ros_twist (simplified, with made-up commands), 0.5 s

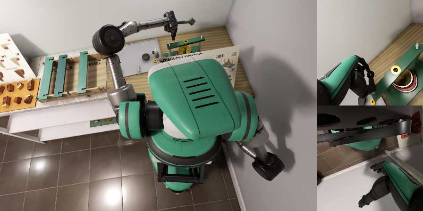R 37 -255 725, -67 -58 -46, 40 23 -89, 96, tips 15 -12 123, 21 106 124, 4 106 125, -13 107 122, -28 104 102. L 590 45 1045, 1 1 -100, -100 -2 -1, 9, tips 18 -30 106, 18 -63 108, 6 -45 63, -10 -43 56, -22 -42 51. Base. Camera -177 43 1778, 39 9 -91, 4 -100 -8

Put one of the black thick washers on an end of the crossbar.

right_twist: {linear: {x: 0.000, y: 0.000, z: 0.000}, angular: {x: 0.00, y: 0.00, z: 0.00}}
right_gripper: {position: 0.096}
right_thumb: {thumb_x: 0.000, thumb_y: 0.000, thumb_z: 0.000}
right_index: {index_x: 0.000, index_y: 0.000, index_z: 0.000}
right_middle: {middle_x: 0.000, middle_y: 0.000, middle_z: 0.000}
right_ring: {ring_x: 0.000, ring_y: 0.000, ring_z: 0.000}
right_little: {little_x: 0.000, little_y: 0.000, little_z: 0.000}
left_twist: {linear: {x: 0.023, y: -0.162, z: 0.039}, angular: {x: 0.00, y: 0.00, z: -0.03}}
left_gripper: {position: 0.000}
left_thumb: {thumb_x: 0.000, thumb_y: 0.000, thumb_z: 0.000}
left_index: {index_x: 0.000, index_y: 0.000, index_z: 0.000}
left_middle: {middle_x: 0.000, middle_y: 0.000, middle_z: 0.000}
left_ring: {ring_x: 0.000, ring_y: 0.000, ring_z: 0.000}
left_little: {little_x: 0.000, little_y: 0.000, little_z: 0.000}
cmd_vel: {linear: {x: 0.000, y: 0.000}, angular: {z: 0.000}}
